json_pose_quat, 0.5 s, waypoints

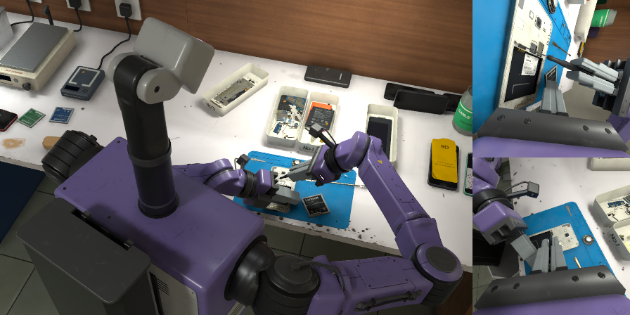R 481 -33 72, -16 69 -71, 98 22 0, 7. L 442 -57 33, 57 -67 -47, 23 -42 88, 0. Base. Camera -346 -445 1165, 54 39 -75, 58 -81 0
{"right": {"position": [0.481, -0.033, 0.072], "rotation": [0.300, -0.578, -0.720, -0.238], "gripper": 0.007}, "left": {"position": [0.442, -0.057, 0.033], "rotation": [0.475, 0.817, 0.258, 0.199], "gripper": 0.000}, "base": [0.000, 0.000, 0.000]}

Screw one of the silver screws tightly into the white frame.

{"right": {"position": [0.481, -0.032, 0.072], "rotation": [0.297, -0.579, -0.720, -0.241], "gripper": 0.000}, "left": {"position": [0.443, -0.056, 0.033]}}
